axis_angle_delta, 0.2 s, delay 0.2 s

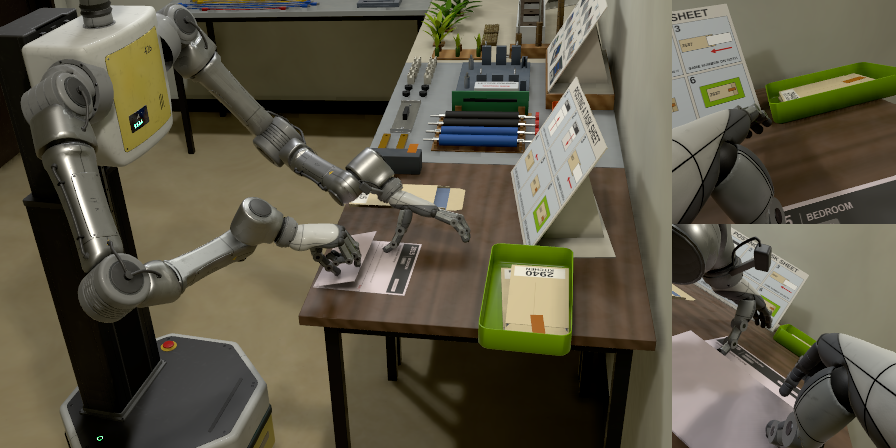R 584 -71 39, 35 21 -91, 90 21 39, 17, tips 15 27 134, 16 75 136, 6 47 80, -11 43 71. L 734 56 14, 21 -40 -89, -98 -13 -17, 104, tips 6 40 114, 25 -142 112, 7 -142 113, -11 -143 108. Base. Camera 1071 -1498 1000, -29 82 -49, 95 29 -7

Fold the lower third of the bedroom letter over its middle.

right position: -1.3 -1.7 -1.7; rotation: 0.18 0.66 0.73 16.6; gripper: 2.1; thumb: -0.1 -0.4 0.1; index: 0.0 0.0 0.0; middle: 0.0 0.0 0.0; ring: 0.0 0.0 0.0
left position: 0.0 0.0 -0.4; rotation: 0.04 -1.00 0.08 1.3; thumb: 0.0 -0.1 0.0; middle: -0.1 0.0 0.0; ring: 0.0 0.1 0.1
base: 0.0 0.0 0.0
